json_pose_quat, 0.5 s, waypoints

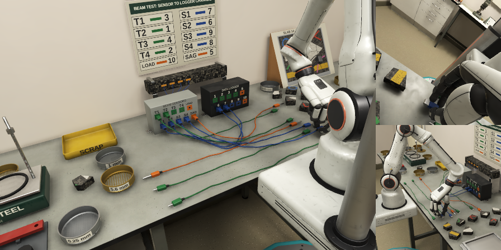R 305 -212 37, 0 -3 -100, -100 0 0, 9, tips 21 51 176, 34 81 178, 9 81 178, -14 58 84, -30 58 76. Base. Camera -234 552 539, 80 -34 -49, -44 -90 -9
{"arm": {"position": [0.305, -0.212, 0.037], "rotation": [0.010, 0.706, -0.708, 0.011], "gripper": 0.009, "thumb": [0.021, 0.051, 0.176], "index": [0.034, 0.081, 0.178], "middle": [0.009, 0.081, 0.178], "ring": [-0.014, 0.058, 0.084], "little": [-0.030, 0.058, 0.076]}, "base": [0.000, 0.000, 0.000]}

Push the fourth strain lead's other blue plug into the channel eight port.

{"arm": {"position": [0.350, -0.187, 0.097], "rotation": [0.012, 0.808, -0.589, 0.013], "gripper": 0.000, "thumb": [0.024, 0.081, 0.165], "index": [0.031, 0.067, 0.173], "middle": [0.008, 0.067, 0.171], "ring": [-0.014, 0.060, 0.080], "little": [-0.030, 0.059, 0.072]}}
